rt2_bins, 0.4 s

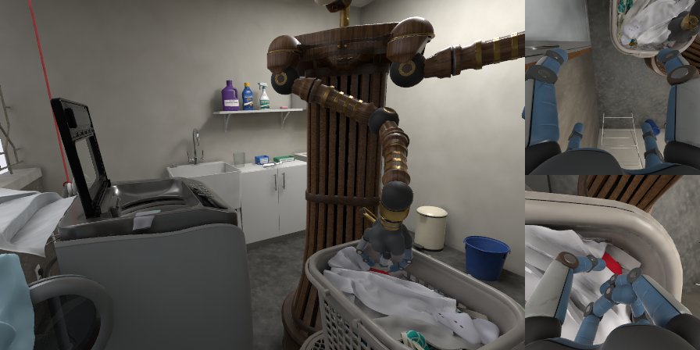R 423 170 830, -34 -7 -94, 0 100 -7, 46, tips 0 -30 176, -16 0 150, 0 35 179, 25 0 113. L 590 524 1310, 0 0 -100, 0 -100 0, 195, tips 0 110 179, 110 0 179, 0 -110 179, -110 0 179. Camera 1308 103 1328, -91 -35 -22, -35 94 -4

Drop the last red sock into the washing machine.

0 120 127 102 128 128 128 195 128 128 128 128 128 128 128 128 128 128 128 128 128 128 128 128 128 128 0 128 128 128 128 128 128 128 128 128 128 128 128
